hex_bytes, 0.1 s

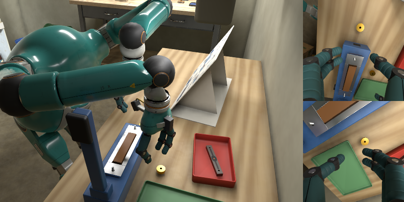R 18 472 476, 0 100 0, 67 0 75, 36, tips 0 -27 145, 12 26 146, -12 26 147. L -46 458 667, 1 100 0, 100 -1 -9, 57, tips 0 43 146, 12 -31 147, -12 -30 147. Base. Camera 588, 1 55 84, 100 -2 0

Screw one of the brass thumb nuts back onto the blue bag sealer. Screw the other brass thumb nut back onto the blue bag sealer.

8018178008007FF6BBB8880080080080080080080080080082981080B7FB7F97C1A698007CA80080081E80180081D801800800800
